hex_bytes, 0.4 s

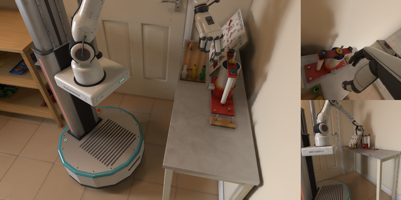R 283 593 906, 0 100 0, 41 0 -91, 77, tips 22 18 177, 34 116 178, 9 116 178, -14 57 94, -31 55 84. Base. Camera 1594, -1 71 70, 100 1 0

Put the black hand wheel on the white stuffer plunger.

82036392E8057F94E929F7FF75E8028018AB8028018A0801800800800800800800800800800
